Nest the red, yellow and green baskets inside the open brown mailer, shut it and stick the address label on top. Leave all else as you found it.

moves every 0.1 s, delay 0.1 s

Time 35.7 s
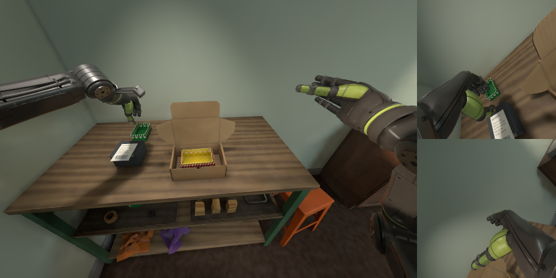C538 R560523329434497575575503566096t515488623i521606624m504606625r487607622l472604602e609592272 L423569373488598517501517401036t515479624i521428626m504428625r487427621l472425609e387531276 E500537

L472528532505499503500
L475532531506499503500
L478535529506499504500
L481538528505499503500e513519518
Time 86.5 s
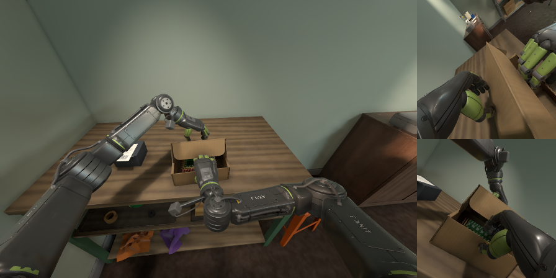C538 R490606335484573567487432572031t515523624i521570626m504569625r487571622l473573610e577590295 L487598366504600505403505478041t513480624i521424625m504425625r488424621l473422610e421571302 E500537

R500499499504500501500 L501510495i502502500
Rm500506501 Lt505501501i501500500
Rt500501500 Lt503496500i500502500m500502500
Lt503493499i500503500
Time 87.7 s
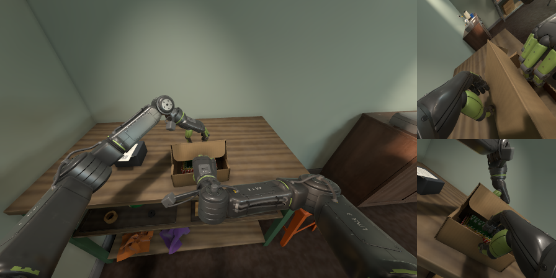C538 R490604331490587548488451586032t515524624i521570626m504572626r487571622l473573610e573587297 L488598365504600505403505478037t513478624i521426625m504426625r488424621l473422610e421571302 E500537

R500485499m500501500
R500486501503499500500e501490504
R500487502508500501500m500501500
R500487503511500502500m500501500
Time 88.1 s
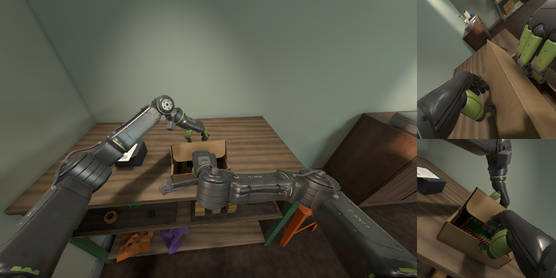C538 R490597331490590543487456589032t515524624i521570626m504571625r487571622l473573610e572583300 L488598365504600505403505478037t513478624i521426625m504426625r488424621l473422610e421571302 E500537

R499489503513500502500
R500492503514500502500
R500494503512500502500m500502501
R500496502507500501500 Li500500501
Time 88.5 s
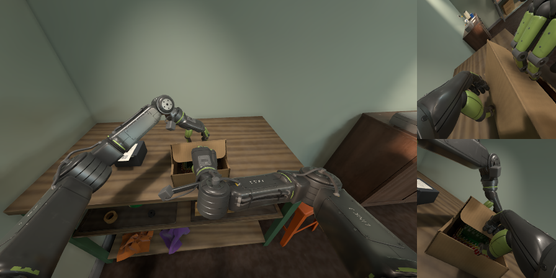C538 R490593332488581558489441580031t515524624i521569625m504570625r487571622l473573610e573583299 L488598365504600505403505478037t513478624i521426625m504426625r488424621l473422610e421571302 E500537

hold
hold
R500500499500500500500
Ri499502500
L500500497
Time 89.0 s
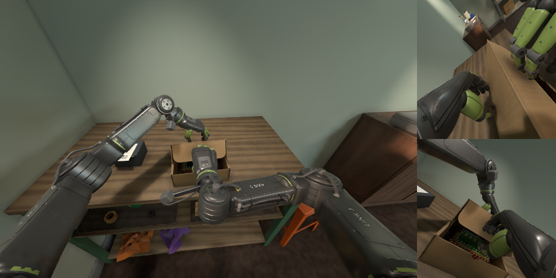C538 R490592333487577563489436576031t515524624i521569625m504570625r487571622l473573610e573583299 L488598365504600505403505478038t513479624i520426626m504426625r488424621l473422610e421571302 E500537

R500500500 L501493492
L503486487
Rm499502501 L503481483
R500500500i501501500 L503481482e491493498
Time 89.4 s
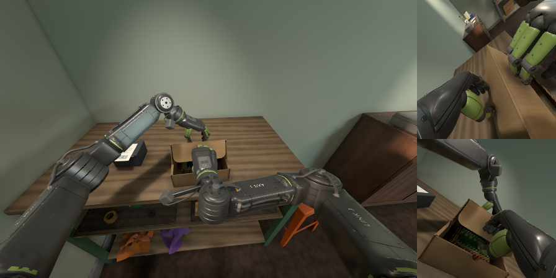C538 R490592333487577563489436576031t515524624i520570625m504570625r487571622l473573610e573583299 L488594362503600505403504478039t513480624i520426626m504426625r488424621l473422610e419570301 E500537

R500502500 L502488485e493494499
R501505499501500500500 L502496489
R501507498 L502501492
R501507498501500500500 L502503494
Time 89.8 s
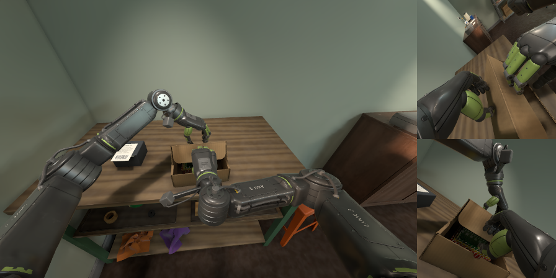C538 R490594333487576564489435575030t515524624i521570625m503569625r487571622l473573610e573584299 L489591357503600505403504478039t512480624i520426626m504426625r488424621l473422610e416569300 E500537

R501504498501500500500m500503501
Rm501504500 L501501497
Ri500499500
hold
R501500500m500505501 L501501498
